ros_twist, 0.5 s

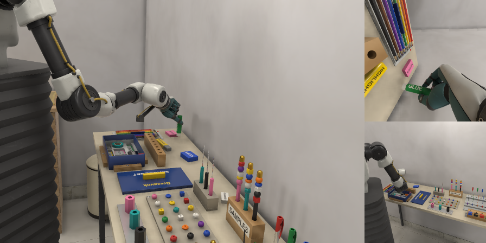R 540 -395 83, 55 -52 -66, 70 71 2, 6, tips 15 31 124, 15 60 126, 6 44 69, -10 40 61, -21 40 55. Base. Camera -676 -973 494, 87 40 -29, 43 -90 5

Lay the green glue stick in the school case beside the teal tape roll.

twist: {linear: {x: -0.164, y: 0.051, z: 0.058}, angular: {x: 0.95, y: -0.16, z: -0.81}}
gripper: {position: 0.000}
thumb: {thumb_x: 0.002, thumb_y: -0.001, thumb_z: 0.000}
index: {index_x: 0.000, index_y: 0.000, index_z: 0.000}
middle: {middle_x: 0.000, middle_y: 0.001, middle_z: -0.011}
ring: {ring_x: 0.000, ring_y: 0.002, ring_z: -0.008}
little: {little_x: -0.002, little_y: 0.002, little_z: -0.007}
cmd_vel: {linear: {x: 0.000, y: 0.000}, angular: {z: 0.000}}
